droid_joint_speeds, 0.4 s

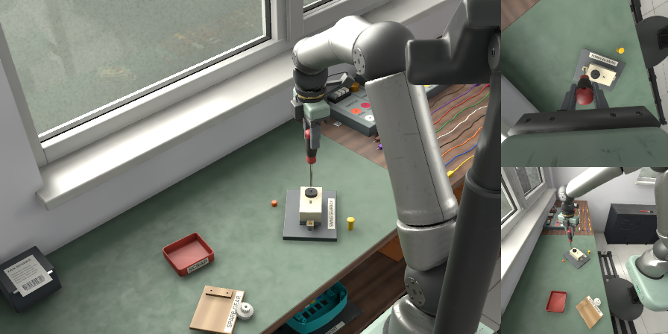R joints 15 27 -8 96 3 58 90, 529 -199 195, -1 -2 -100, -92 40 0, 28. Torso joints 403. Base. Camera -283 645 1026, 62 -49 -61, -66 -75 -6

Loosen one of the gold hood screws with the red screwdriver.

[0.33, -0.04, 0.42, 0.05, -0.20, -0.07, -1.98, 0.83, 0.000, 0.000, 0.000, 0.000]
